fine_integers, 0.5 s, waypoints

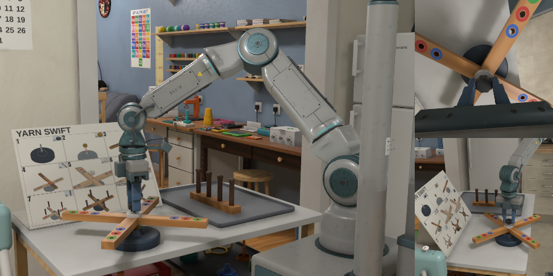R 496 312 943, 0 0 -100, -96 27 0, 30. Camera -580 978 1310, 75 -64 -15, -64 -76 1
49602,31225,94330,19001,-24963,24,3024

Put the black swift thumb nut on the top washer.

49660,31116,94318,19081,-24971,140,4224
